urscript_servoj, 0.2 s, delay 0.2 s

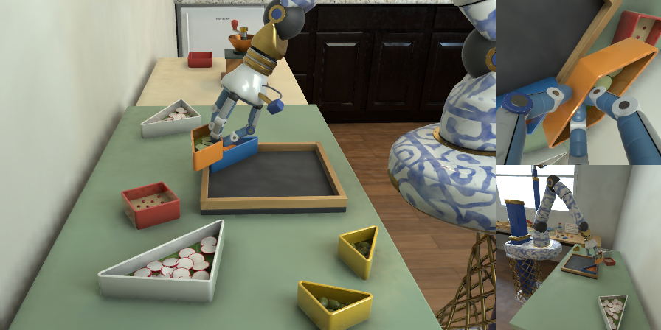R joints 20 24 14 122 27 8 -40, 559 -31 104, 49 8 -87, 87 7 49, 4, tips 0 -16 146, 7 4 146, -6 3 146. Torso joints 531. Base. Camera 553 842 459, -5 -90 -43, -100 6 1
servoj([0.3456, 0.4117, 0.2402, 2.1304, 0.4702, 0.1315, -0.6957])
rq_move(247)
set_thumb([0.000, -0.016, 0.146])
set_index([0.007, 0.004, 0.146])
set_middle([-0.006, 0.003, 0.146])
set_torso([0.531])
set_base([0.000, 0.000, 0.0000])

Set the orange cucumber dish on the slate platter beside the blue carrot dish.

servoj([0.3024, 0.3506, 0.2373, 2.2699, 0.5139, 0.0344, -0.6161])
rq_move(255)
set_thumb([0.000, -0.011, 0.144])
set_index([-0.001, -0.001, 0.142])
set_middle([0.001, -0.001, 0.142])
